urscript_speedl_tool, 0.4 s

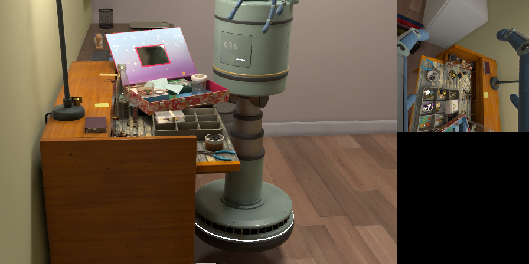R 147 241 1536, -44 65 -62, -83 -3 56, 175, tips 0 -94 192, 89 -29 192, 55 76 192, -55 76 192, -89 -29 192. Camera 641, 1 38 93, 100 -2 0

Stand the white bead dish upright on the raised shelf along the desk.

speedl(in_tool([-0.028, 0.001, 0.063, 0.02, -0.21, 0.47]), a=5)
rq_move(52)
set_thumb([0.000, 0.015, 0.000])
set_index([-0.030, 0.008, 0.001])
set_middle([-0.017, -0.027, 0.001])
set_ring([0.017, -0.027, 0.001])
set_little([0.030, 0.008, 0.001])
